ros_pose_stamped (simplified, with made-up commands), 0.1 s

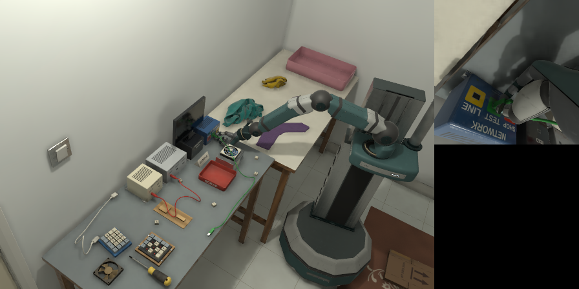R 127 -778 41, -8 -99 -6, 25 4 -97, 0, tips 13 38 123, 16 58 126, 7 45 63. Base. Camera 1612 -383 1388, -71 -19 -68, -34 93 10
pose: {position: {x: 0.1265, y: -0.7778, z: 0.0414}, orientation: {x: 0.119, y: 0.720, z: -0.682, w: 0.059}}
gripper: {position: 0.0000}
thumb: {thumb_x: 0.0133, thumb_y: 0.0380, thumb_z: 0.1233}
index: {index_x: 0.0158, index_y: 0.0578, index_z: 0.1256}
middle: {middle_x: 0.0069, middle_y: 0.0446, middle_z: 0.0627}
base: {forward: 0.0000, left: 0.0000, turn_left: 0.000}

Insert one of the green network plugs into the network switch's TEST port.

pose: {position: {x: 0.1242, y: -0.7862, z: 0.0453}, orientation: {x: 0.127, y: 0.718, z: -0.681, w: 0.061}}
thumb: {thumb_x: 0.0233, thumb_y: 0.0700, thumb_z: 0.1073}
index: {index_x: 0.0238, index_y: 0.0238, index_z: 0.1066}
middle: {middle_x: 0.0068, middle_y: 0.0446, middle_z: 0.0625}
